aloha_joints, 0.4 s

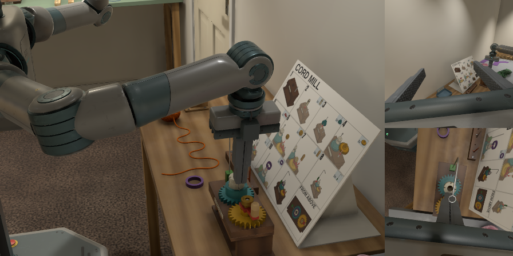R joints 111 68 -100 77 -77 99 -80, 582 -575 152, 0 13 -99, 100 1 0, 0. L joints 73 53 -16 139 -102 67 45, 499 158 469, 68 -73 -7, -72 -68 12, 128. Torso joints 571. Base. Camera 320 -1430 727, 17 87 -46, 98 -20 -2
[1.278, 0.922, -0.286, 2.427, -1.774, 1.163, 0.791, 1.00, 1.933, 1.193, -1.751, 1.350, -1.348, 1.733, -1.404, 0.00, 0.571, 0.000, 0.000, 0.000]

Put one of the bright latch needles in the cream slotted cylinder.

[1.279, 0.922, -0.286, 2.427, -1.774, 1.163, 0.791, 1.00, 1.932, 1.193, -1.751, 1.348, -1.347, 1.732, -1.407, 0.11, 0.571, 0.000, 0.000, 0.000]
